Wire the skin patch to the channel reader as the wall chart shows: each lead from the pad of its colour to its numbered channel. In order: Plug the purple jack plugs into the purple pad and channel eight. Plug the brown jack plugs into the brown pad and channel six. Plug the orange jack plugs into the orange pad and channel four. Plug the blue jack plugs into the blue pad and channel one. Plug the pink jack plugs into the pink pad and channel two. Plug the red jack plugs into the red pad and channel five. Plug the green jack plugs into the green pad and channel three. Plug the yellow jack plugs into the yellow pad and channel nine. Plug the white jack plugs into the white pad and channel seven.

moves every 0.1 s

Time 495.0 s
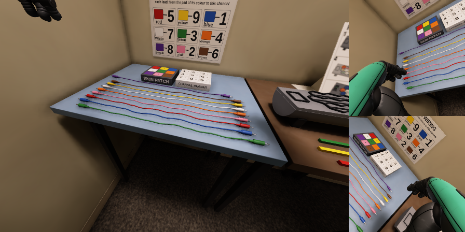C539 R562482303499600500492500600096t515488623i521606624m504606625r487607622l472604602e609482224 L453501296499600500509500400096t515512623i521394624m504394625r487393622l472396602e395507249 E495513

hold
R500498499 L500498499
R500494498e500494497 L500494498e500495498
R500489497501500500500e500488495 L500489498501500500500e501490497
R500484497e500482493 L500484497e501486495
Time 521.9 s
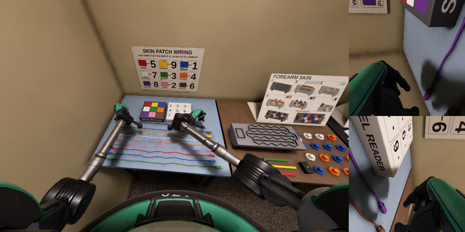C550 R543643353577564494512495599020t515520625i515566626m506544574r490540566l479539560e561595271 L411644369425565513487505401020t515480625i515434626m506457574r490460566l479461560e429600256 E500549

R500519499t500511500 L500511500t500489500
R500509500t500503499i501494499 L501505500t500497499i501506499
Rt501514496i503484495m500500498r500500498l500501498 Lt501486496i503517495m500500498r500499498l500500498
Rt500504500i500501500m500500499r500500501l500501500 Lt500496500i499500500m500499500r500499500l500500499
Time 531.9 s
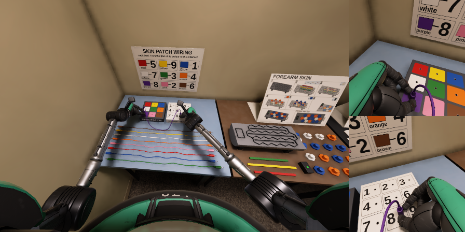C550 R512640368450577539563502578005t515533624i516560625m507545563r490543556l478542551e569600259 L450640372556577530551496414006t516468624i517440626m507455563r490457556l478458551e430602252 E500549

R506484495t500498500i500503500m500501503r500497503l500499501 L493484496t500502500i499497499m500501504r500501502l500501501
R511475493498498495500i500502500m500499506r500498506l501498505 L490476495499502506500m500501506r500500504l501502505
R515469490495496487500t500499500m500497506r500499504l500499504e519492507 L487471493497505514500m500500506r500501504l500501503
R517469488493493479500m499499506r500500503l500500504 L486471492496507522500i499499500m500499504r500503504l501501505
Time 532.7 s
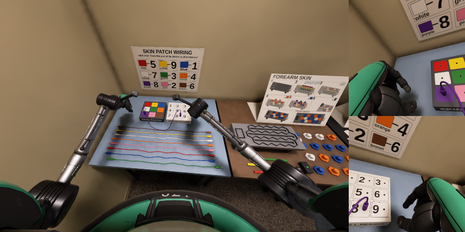C550 R527624358494598517546487588007t515531624i516563625m506543573r490540564l479539559e579594266 L437624365508599515533511406009t516469624i516437625m506455571r490460564l479461559e419597254 E500549

R523499485488490469500r500500502 L480500486494510531500t499500500m500500502
R524505485488491469500m500500501r500500502e507489513 L480506487494510532500r500499502
R522510485489491469500e506490511 L482512487494509531500m500501501r500499501
R521515486489491469500e503493509 L483518488494509531500m500501501
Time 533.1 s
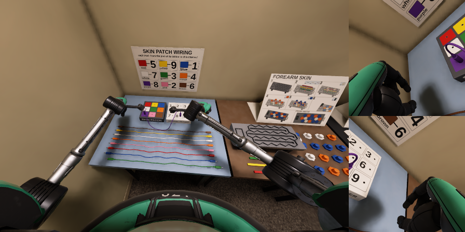C550 R537626352531595505529485594007t515531624i516563625m506543574r490540566l479539559e582590271 L428626360470595509516514402008t515469624i516437625m506456573r490460566l479461559e412594255 E500549

R520520486488491470500e499495506 L485522489494509531500
R517523488489491471500e496497505 L488524490494509530500m500500501
R515525489490491473500e494499504 L490525491494509529500
R513529490492494479500e494503501 L492529493495507523500
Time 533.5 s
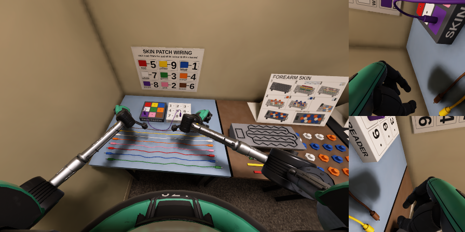C550 R547636346571570498510493599007t515531624i516563625m506543574r490540566l479539559e581588273 L421636355430571508496507400008t515469624i516437625m506456574r490460566l479461559e410593254 E500549

R512531492495496487500 L493530495497505514500
R508528495498498494500 L495527496499502507500
R504521497 L497520497
R501512499500500500500 L499512498
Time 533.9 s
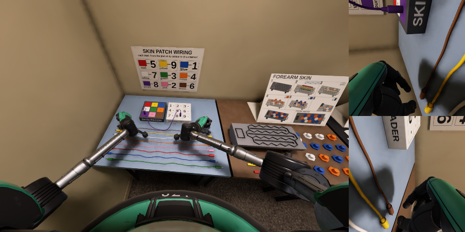C550 R550646344577564498507495600007t515531624i516563625m506543574r490540566l479539559e579590272 L419646353424564509492505400008t515469624i516437625m506456574r490460566l479461559e412595254 E500549

hold
hold
hold
R500505500 L501504501
R499510500500501501500 L502510502
